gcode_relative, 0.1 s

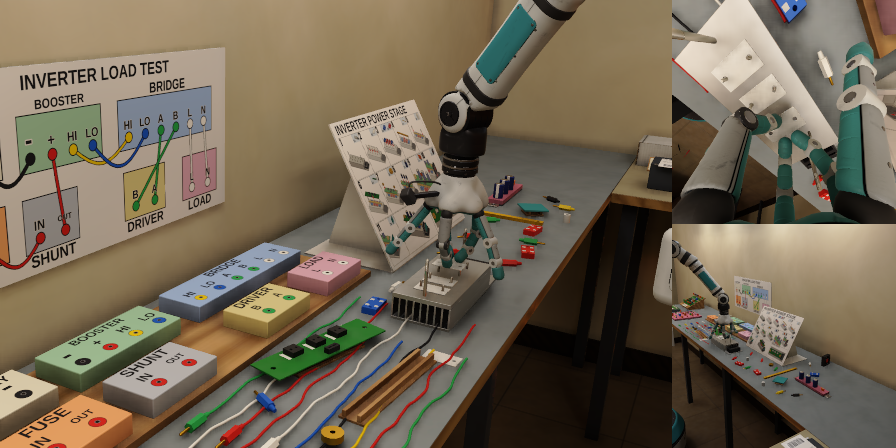R 623 -73 77, 1 -1 -100, 32 -95 2, 20, tips 0 -18 146, 99 -32 140, 9 15 145, -9 15 146, -92 -30 144. Base. Camera -124 954 523, 68 -67 -30, -69 -72 5

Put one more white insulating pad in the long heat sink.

G91 G1 X0.0 Y0.0 Z-1.2 A0.0 B0.0 C0.0 S4.7
